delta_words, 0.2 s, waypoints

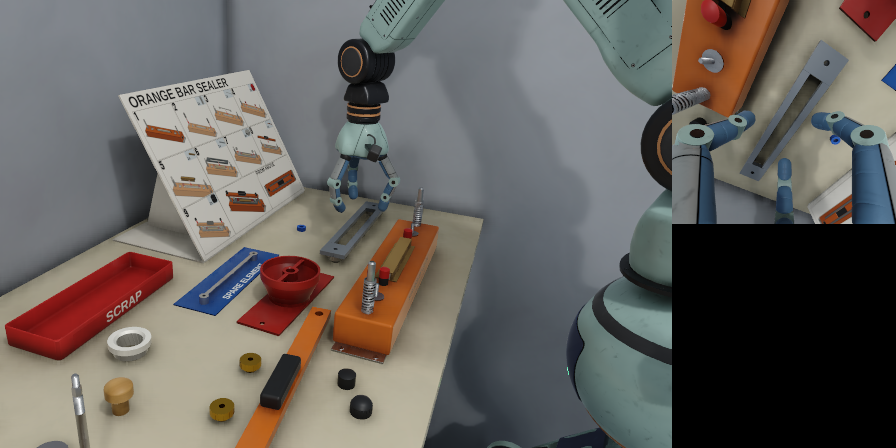R 66 353 969, 3 100 0, -94 3 33, 72, tips 0 -45 147, 37 22 146, -37 23 146. Base. Camera 437, 3 38 92, 100 -7 0

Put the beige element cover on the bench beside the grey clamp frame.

R right 12 up 14 near 44 tipaway 0 open 1t500501500i501499501m500500500 B500500500
